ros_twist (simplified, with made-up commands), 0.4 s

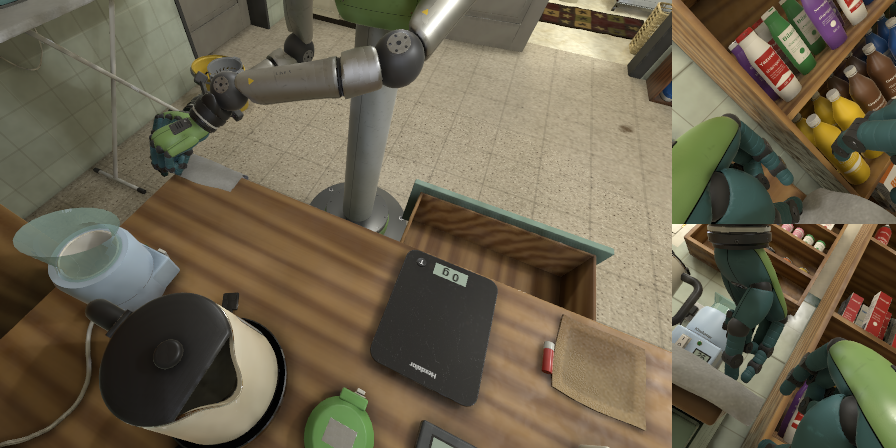R 526 -365 860, 91 12 -40, 40 2 92, 28, tips 15 17 124, 15 77 125, 7 44 74, -10 40 66, -22 39 60. L 581 -317 880, 30 -22 -93, -75 55 -38, 3, tips 14 -34 124, 15 -61 125, 6 -43 74, -10 -40 66, -21 -39 60. Camera 911 172 1388, -53 -16 -83, -33 94 2

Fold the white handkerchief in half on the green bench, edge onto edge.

right_twist: {linear: {x: 0.000, y: 0.000, z: 0.000}, angular: {x: 0.00, y: 0.00, z: 0.00}}
right_gripper: {position: 0.028}
right_thumb: {thumb_x: 0.000, thumb_y: 0.000, thumb_z: 0.000}
right_index: {index_x: 0.000, index_y: 0.000, index_z: 0.000}
right_middle: {middle_x: 0.000, middle_y: 0.000, middle_z: 0.000}
right_ring: {ring_x: 0.000, ring_y: 0.000, ring_z: 0.000}
right_little: {little_x: 0.000, little_y: 0.000, little_z: 0.000}
left_twist: {linear: {x: -0.009, y: 0.002, z: 0.000}, angular: {x: 0.00, y: 0.00, z: 0.00}}
left_gripper: {position: 0.009}
left_thumb: {thumb_x: 0.002, thumb_y: 0.007, thumb_z: 0.001}
left_index: {index_x: 0.000, index_y: 0.000, index_z: 0.000}
left_middle: {middle_x: 0.000, middle_y: 0.000, middle_z: 0.000}
left_ring: {ring_x: 0.000, ring_y: 0.000, ring_z: 0.000}
left_little: {little_x: 0.000, little_y: 0.000, little_z: 0.000}
